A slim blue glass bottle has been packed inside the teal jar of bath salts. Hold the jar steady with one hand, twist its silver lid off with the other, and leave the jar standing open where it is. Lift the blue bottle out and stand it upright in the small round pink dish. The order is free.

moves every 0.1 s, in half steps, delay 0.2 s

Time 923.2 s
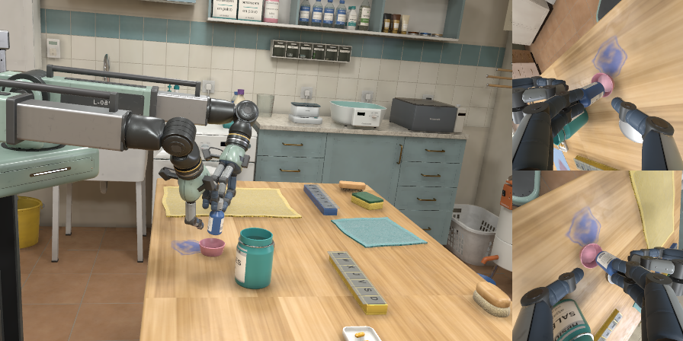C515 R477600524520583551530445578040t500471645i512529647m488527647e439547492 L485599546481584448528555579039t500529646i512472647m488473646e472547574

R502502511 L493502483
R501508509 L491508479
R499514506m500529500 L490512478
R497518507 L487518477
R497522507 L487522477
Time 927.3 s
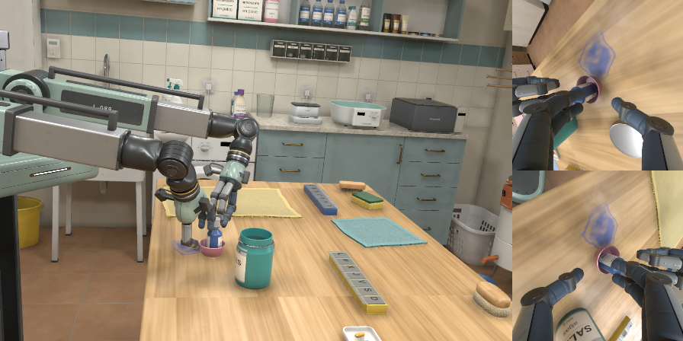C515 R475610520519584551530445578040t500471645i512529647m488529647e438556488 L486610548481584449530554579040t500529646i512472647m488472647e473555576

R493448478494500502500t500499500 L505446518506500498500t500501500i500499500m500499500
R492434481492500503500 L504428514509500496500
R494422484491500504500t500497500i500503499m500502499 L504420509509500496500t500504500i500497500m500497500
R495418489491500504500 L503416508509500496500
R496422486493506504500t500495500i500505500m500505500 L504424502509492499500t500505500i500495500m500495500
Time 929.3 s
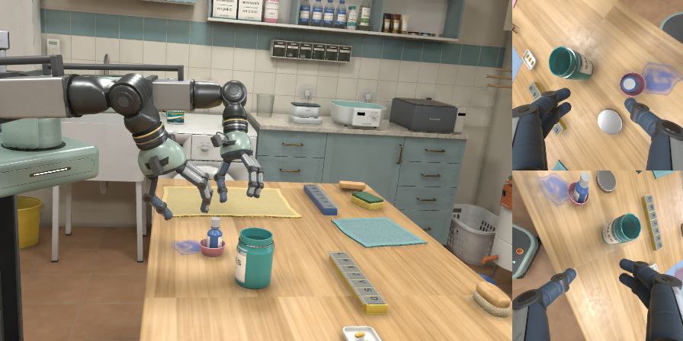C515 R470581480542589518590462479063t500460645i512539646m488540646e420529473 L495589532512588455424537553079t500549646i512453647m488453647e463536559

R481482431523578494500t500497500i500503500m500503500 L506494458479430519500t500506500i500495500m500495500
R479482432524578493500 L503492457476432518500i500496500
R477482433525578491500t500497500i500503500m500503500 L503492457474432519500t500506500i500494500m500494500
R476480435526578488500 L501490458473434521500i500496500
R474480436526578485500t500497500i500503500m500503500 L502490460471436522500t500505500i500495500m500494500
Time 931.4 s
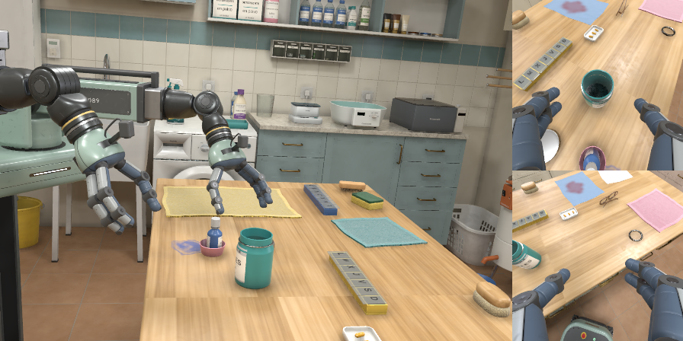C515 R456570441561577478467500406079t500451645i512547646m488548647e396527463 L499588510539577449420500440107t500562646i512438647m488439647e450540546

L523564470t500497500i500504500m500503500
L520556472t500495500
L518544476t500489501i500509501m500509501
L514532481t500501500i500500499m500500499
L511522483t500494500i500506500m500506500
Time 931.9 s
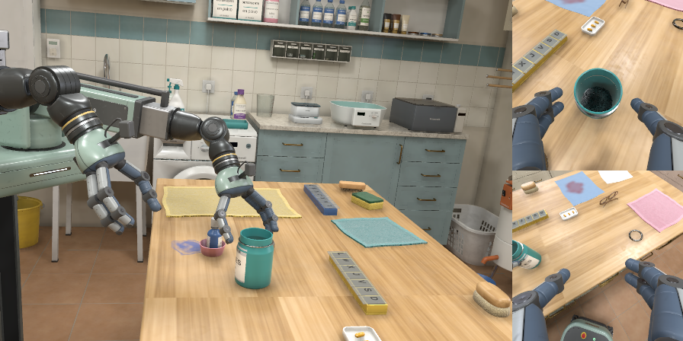C515 R456570441561577478467500406079t500451645i512547646m488548647e396527463 L504602504539577449420500440097t500557646i512442647m488442647e455551541

L508516487t500504499i500499499m500499499
L506510491t500493500i500507500m500507500
Lt500504499i500498499m500498499
hold
hold
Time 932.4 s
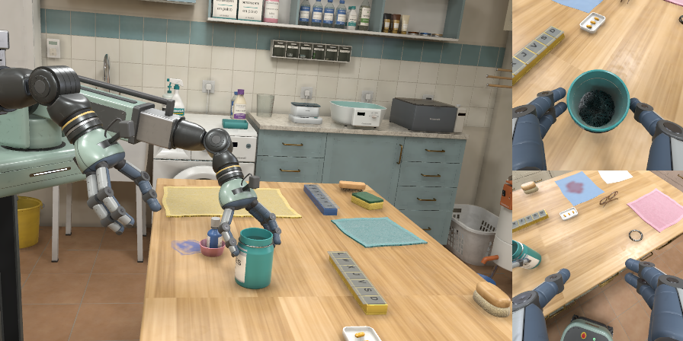C515 R456570441561577478467500406079t500451645i512547646m488548647e396527463 L506607501539577449420500440085t500551646i512449647m488449647e458556538

Lt500489500i500512500m500512500
Lt500487500m500513500
Lt500488500i500513500m500513500
Lt500498500i500505500m500505500
Lt500501500m500504500
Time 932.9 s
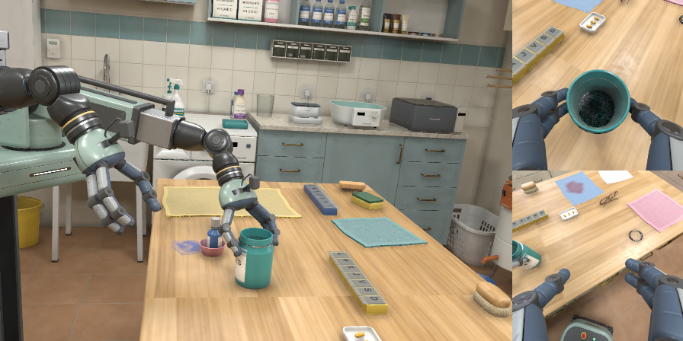C515 R456570441561577478467500406079t500451645i512547646m488548647e396527463 L506607501539577449420500440073t500546646i512456647m488455646e458556538

Lt500489499i500511499m500512499
Lt500477497i500519498m500519498
Lt500473496i500520497m500520497
Lt500470494i500523496m500524496
Li500523496
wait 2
L500490500
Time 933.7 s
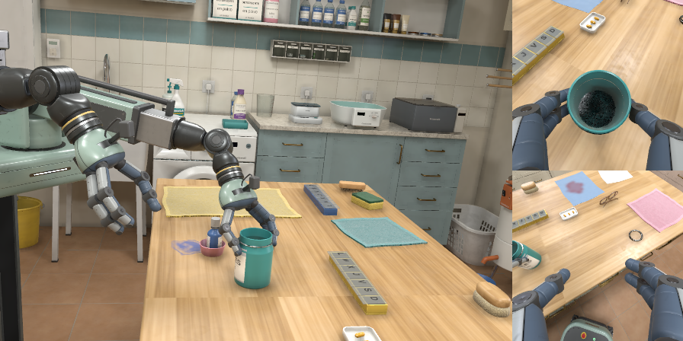C515 R456570441561577478467500406079t500451645i512547646m488548647e396527463 L506607501539577449420500440070t500545645i512459646m488458646e458556538

L501482502
L511472509
L523470521
L542476537
L555486550501500502500
L564492560
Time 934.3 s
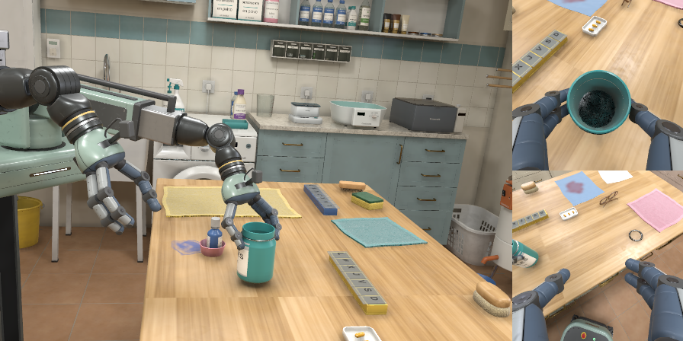C515 R456570441561577478467500406079t500451645i512547646m488548647e396527463 L509602503539577449420500440070t500545645i512459646m488458646e462552540

L565496565
L563498569
L561498570
L559498571
L556498573
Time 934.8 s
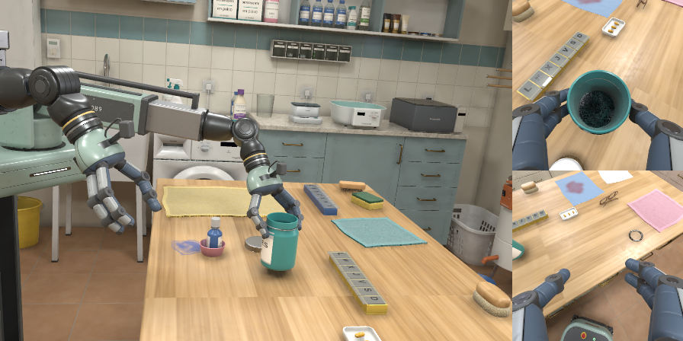C515 R456570441561577478467500406079t500451645i512547646m488548647e396527463 L523601517538577449420500440070t500545645i512459646m488458646e477552552

L550502568
L540508557499498498500
L526518538
L513524523
L506520508
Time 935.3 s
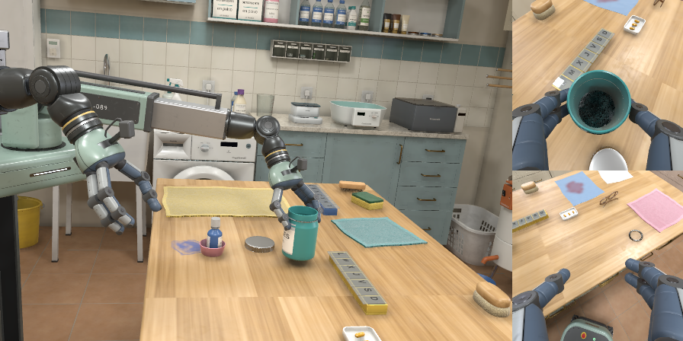C515 R456570441561577478467500406079t500451645i512547646m488548647e396527463 L535603532539577449421500439070t500545645i512459646m488458646e487554563

L501512502
hold
hold
hold
L499498498t500485499i500512499m500513499
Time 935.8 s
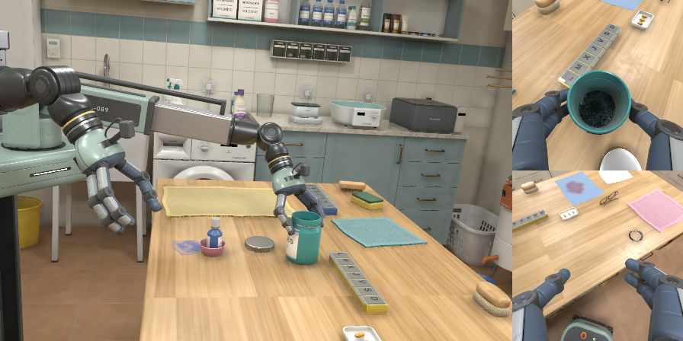C515 R456570441561577478467500406079t500451645i512547646m488548647e396527463 L537607534539577449421500439070t500545645i512459646m488458646e488557564

Lt500499500i500500501m500500501
Lt500502500i500498500m500498500
Lt500504500i500496500m500496500
Lt500510500i500488499m500489499
Lt500513500i500485500m500487500
Lt500508500i500489500m500490500
Lt500502500i500496500
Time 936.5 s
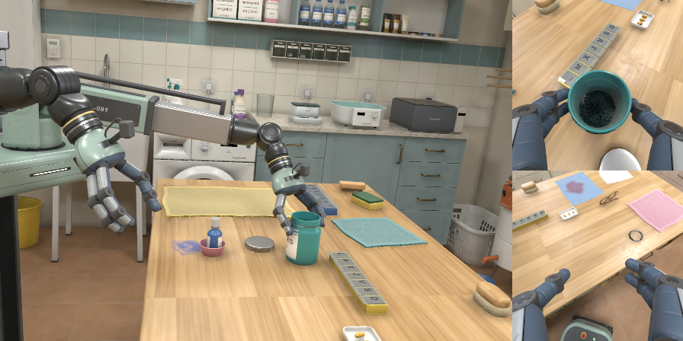C515 R456570441561577478467500406079t500451645i512547646m488548647e396527463 L537607534539577449421500439085t500553645i512451647m488451647e488557564

Lm500499500
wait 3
L498492501
L494484506
L488466515
L481446522
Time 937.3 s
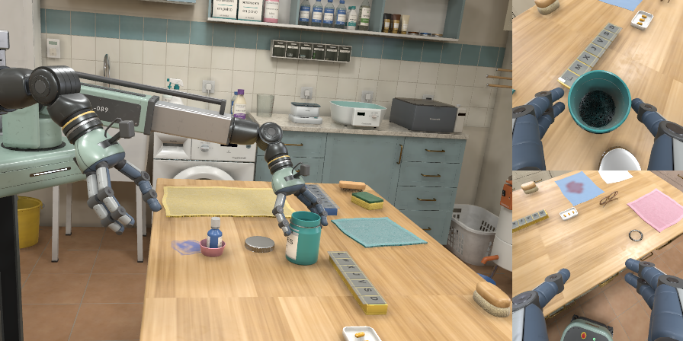C515 R456570441561577478467500406079t500451645i512547646m488548647e396527463 L536606534539577449421500439096t500557645i512444647m488444647e487556564

L477428527
L473418532
L473412532
L474406534
L475402531500502500500
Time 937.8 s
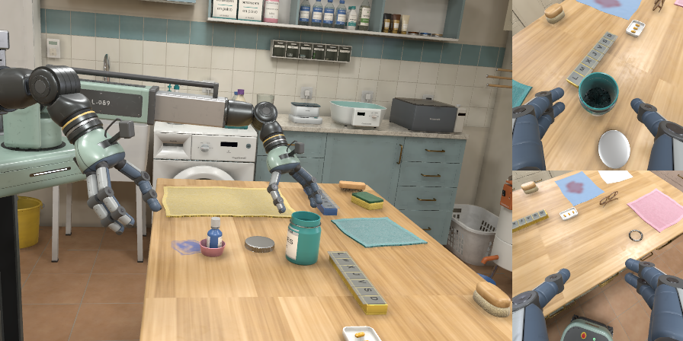C515 R456570441561577478467500406079t500451645i512547646m488548647e396527463 L532592540539577449421500439096t500557645i512444647m488444647e484546568

L476402528
L478414524
L483434518
L491460511
L496480505
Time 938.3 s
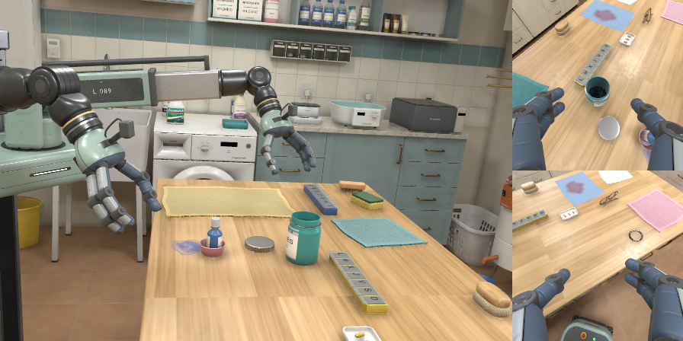C515 R456570441561577478467500406079t500451645i512547646m488548647e396527463 L526570547539577449420500440096t500557645i512444647m488444647e478527575

hold
hold
hold
hold
hold
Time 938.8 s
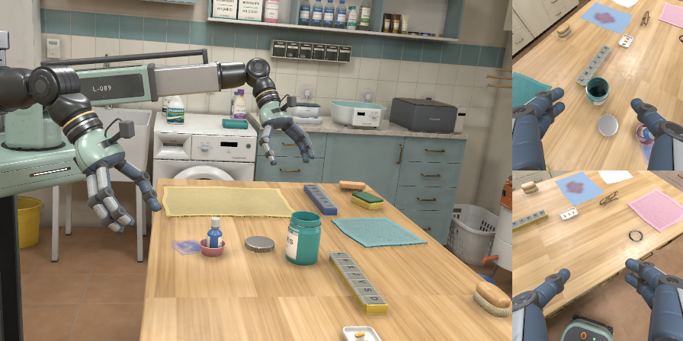C515 R456570441561577478467500406079t500451645i512547646m488548647e396527463 L526568548539577449420500440096t500557645i512444647m488444647e478525576

hold
hold
hold
hold
hold
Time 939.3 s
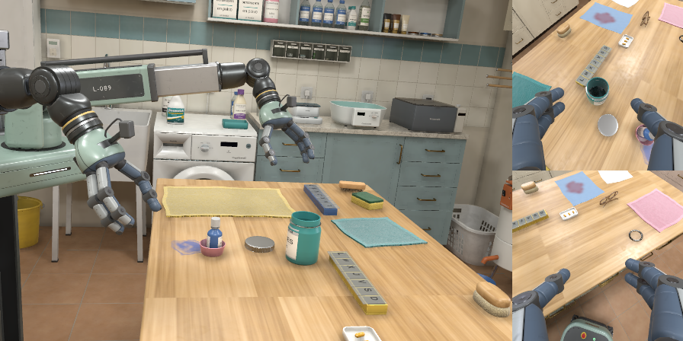C515 R456570441561577478467500406079t500451645i512547646m488548647e396527463 L526568548539577449420500440096t500557645i512444647m488444647e478525576

hold
hold
hold
hold
hold
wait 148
done
